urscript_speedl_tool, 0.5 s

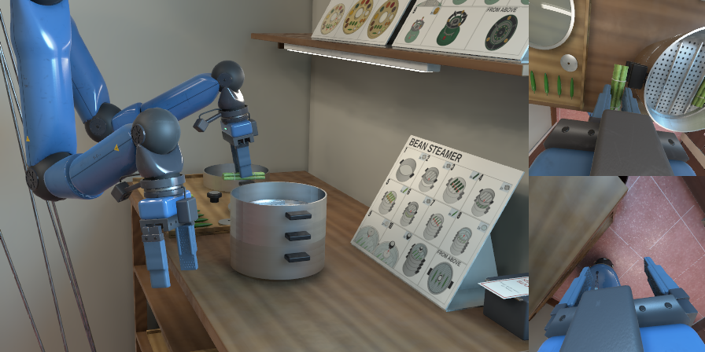R -138 408 1081, 13 98 -12, -32 -7 -95, 94. L -45 372 1653, 16 98 6, 32 1 -95, 24. Base. Camera 559, 0 23 97, 100 -1 0

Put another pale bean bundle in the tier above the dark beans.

speedl(in_tool([0.000, 0.000, 0.000, 0.00, 0.00, 0.00]), a=5) # right
rq_move(0) # right
speedl(in_tool([0.049, 0.227, -0.031, 0.00, 0.00, 0.00]), a=5) # left
rq_move(199) # left
set_base([0.000, 0.000, 0.000])
